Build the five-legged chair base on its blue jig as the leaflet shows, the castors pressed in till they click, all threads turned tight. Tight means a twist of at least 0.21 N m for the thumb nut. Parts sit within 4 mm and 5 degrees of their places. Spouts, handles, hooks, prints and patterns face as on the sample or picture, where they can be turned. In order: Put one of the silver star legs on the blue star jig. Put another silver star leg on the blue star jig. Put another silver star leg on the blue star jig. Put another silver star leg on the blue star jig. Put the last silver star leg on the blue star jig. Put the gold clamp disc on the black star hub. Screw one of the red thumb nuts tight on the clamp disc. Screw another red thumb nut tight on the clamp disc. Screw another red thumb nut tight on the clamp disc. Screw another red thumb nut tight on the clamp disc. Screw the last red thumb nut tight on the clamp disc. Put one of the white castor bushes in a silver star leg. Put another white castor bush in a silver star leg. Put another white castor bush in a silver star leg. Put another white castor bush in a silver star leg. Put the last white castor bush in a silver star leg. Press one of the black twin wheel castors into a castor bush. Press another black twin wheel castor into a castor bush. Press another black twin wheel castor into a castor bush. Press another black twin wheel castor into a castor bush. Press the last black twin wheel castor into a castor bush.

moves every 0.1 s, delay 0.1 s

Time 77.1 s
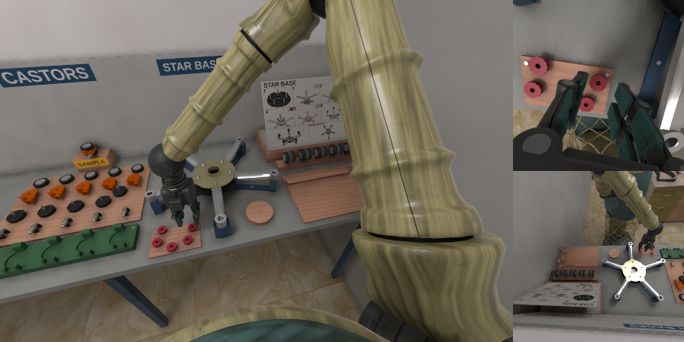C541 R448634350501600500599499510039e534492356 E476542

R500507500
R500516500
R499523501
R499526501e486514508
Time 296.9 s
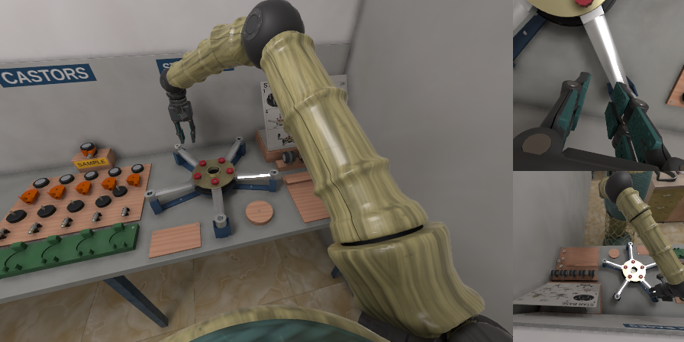C541 R431617441500600499401500484032e513513365 E476542

R553500494499505499500
R552500494499505499500
R552501494499506499500
R552501494499506499500e537486496
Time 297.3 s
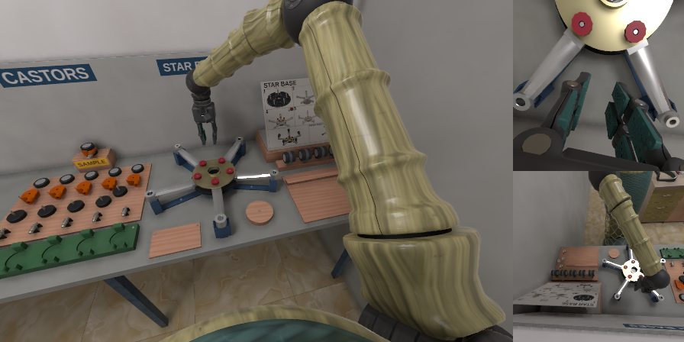C541 R458617437501600499400501494032e534501363 E476542

R552501495499506499500e538487495
R552501495500505499500e536488494
R552501494500505499500
R552501493499506499500
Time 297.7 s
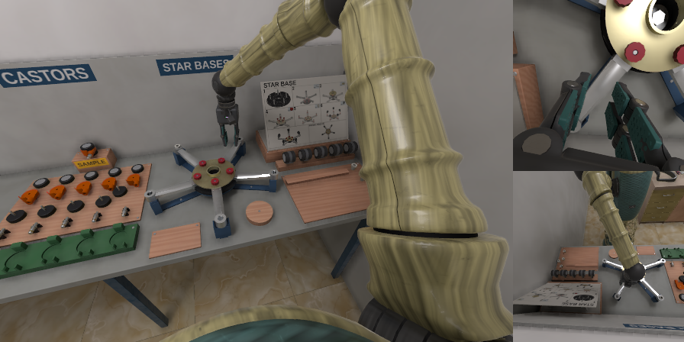C541 R481617435502600499400502503032e551495360 E476542

R553501494499506499500
R553501495500506499500e534492491
R553501495500506499500e534493490
R552501494499506499500e532494490
